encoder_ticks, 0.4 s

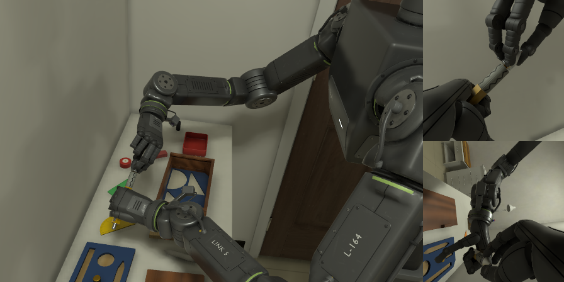R joints 35 19 -40 85 91 -64 -105, 516 32 993, 40 55 -73, -54 79 30, 9, tips 13 28 104, 21 49 105, 4 49 105, -9 35 47, -18 35 43. L joints 18 33 -55 95 -48 -28 115, 546 73 913, 54 -48 -69, -82 -10 -57, 21, tips 9 -1 104, 18 -35 54, 4 -33 54, -9 -31 50, -18 -31 46. Torso joints 839. Base. Camera 338 636 1516, 3 -82 -57, -99 -12 12
2445,2264,1596,3011,3088,1323,854,9,13,28,104,21,49,105,4,49,105,-9,35,47,-18,35,43,2256,2426,1425,3133,1501,1732,3358,21,9,-1,104,18,-35,54,4,-33,54,-9,-31,50,-18,-31,46,839,0,0,2048

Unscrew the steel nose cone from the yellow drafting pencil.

2445,2299,1556,3051,3054,1303,287,0,14,40,100,19,41,103,4,43,102,-9,35,47,-18,35,42,2257,2429,1425,3135,1505,1733,3357,21,9,-1,104,18,-35,53,4,-33,55,-9,-33,50,-17,-34,44,839,0,0,2048
